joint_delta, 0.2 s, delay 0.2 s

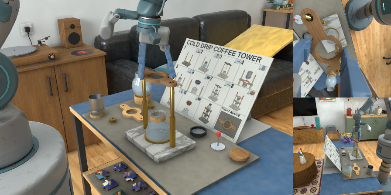R joints -12 21 115 8 50 -51, 467 119 247, -11 8 -99, -83 54 14, 76. Torso joints 202. Base. Camera 44 -644 542, 45 80 -39, 86 -50 -4

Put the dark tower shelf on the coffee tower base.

R501505503501492498490 B500500500
